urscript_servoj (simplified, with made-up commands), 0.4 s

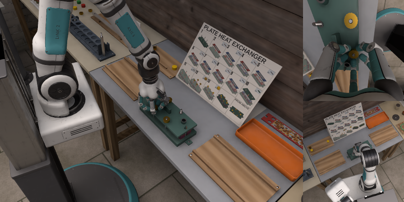R joints 3 8 145 -6 21 -132, 398 -26 88, 12 -4 -99, -69 72 -11, 33, tips 0 -24 147, 23 -8 147, 15 19 147, -14 20 146, -23 -7 147. Torso joints 667. Base. Camera 50 -701 886, 31 63 -71, 90 -43 2
servoj([0.0519, 0.1387, 2.5236, -0.1012, 0.3614, -2.2979])
rq_move(202)
set_thumb([0.000, -0.024, 0.147])
set_index([0.023, -0.008, 0.147])
set_middle([0.015, 0.019, 0.147])
set_ring([-0.014, 0.020, 0.146])
set_little([-0.023, -0.007, 0.147])
set_torso([0.667])
set_base([0.000, 0.000, 0.0000])

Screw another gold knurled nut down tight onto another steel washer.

servoj([0.0520, 0.1528, 2.5222, -0.1026, 0.3511, -2.8791])
rq_move(218)
set_thumb([0.000, -0.020, 0.147])
set_index([0.019, -0.006, 0.147])
set_middle([0.012, 0.016, 0.147])
set_ring([-0.011, 0.016, 0.146])
set_little([-0.019, -0.006, 0.147])
set_base([0.000, 0.000, -0.0003])
